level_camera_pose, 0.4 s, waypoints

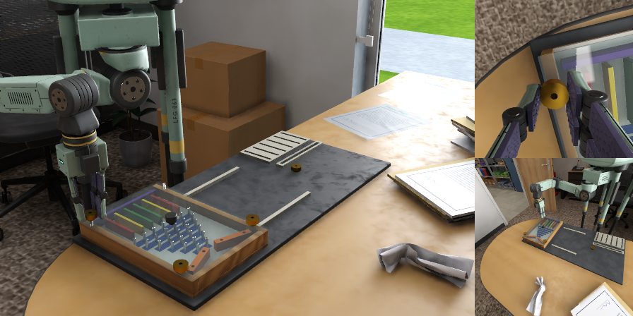R -309 580 1024, 0 100 0, 80 0 60, 25. Base. Camera 668, -1 42 91, 100 1 0
R423645506500600500580500560025 B500500500

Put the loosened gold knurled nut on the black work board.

R423639506500600500580500560019
